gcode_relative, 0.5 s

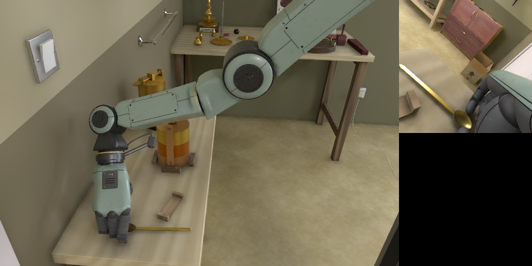R 545 296 0, -2 2 -100, -54 84 3, 15, tips 22 31 128, 23 80 130, 8 52 89, -14 48 79. Camera 161 703 600, 36 -77 -52, -90 -43 1

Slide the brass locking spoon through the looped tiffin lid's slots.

G91 G1 X0.0 Y0.0 Z0.0 A0.0 B0.0 C0.0 S9.2
M100 (thumb) 0.4 0.9 -0.6
M100 (index) 0.4 -4.7 -0.1
M100 (middle) 0.0 -0.1 -2.0
M100 (ring) -0.1 0.0 -2.5
